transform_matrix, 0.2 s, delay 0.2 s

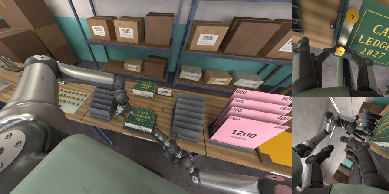R 344 70 191, 14 90 41, 42 32 -85, 32, tips 0 -27 146, 23 9 146, 0 23 147, -23 23 147. L 410 318 112, 0 0 -100, 35 -93 -1, 18, tips 0 19 144, 23 -85 143, 0 -16 146, -23 -80 144. Base. Camera 126 33 751, 60 27 -75, 41 -91 0
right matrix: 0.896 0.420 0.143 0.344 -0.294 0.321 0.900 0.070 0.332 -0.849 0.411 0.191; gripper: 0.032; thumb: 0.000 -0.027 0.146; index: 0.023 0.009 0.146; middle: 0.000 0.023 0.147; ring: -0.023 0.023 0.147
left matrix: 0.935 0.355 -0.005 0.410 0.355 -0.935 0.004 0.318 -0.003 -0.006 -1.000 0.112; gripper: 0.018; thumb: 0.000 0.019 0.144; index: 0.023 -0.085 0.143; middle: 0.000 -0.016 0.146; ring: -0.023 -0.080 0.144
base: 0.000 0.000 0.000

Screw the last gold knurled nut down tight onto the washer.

right matrix: 0.896 0.420 0.143 0.344 -0.294 0.321 0.900 0.070 0.332 -0.849 0.411 0.192; index: 0.023 0.008 0.146; middle: 0.000 0.023 0.146
left matrix: 0.946 0.323 -0.005 0.409 0.323 -0.946 0.004 0.317 -0.003 -0.005 -1.000 0.112; gripper: 0.020; thumb: 0.000 0.020 0.144; middle: 0.000 -0.017 0.147; ring: -0.023 -0.078 0.145
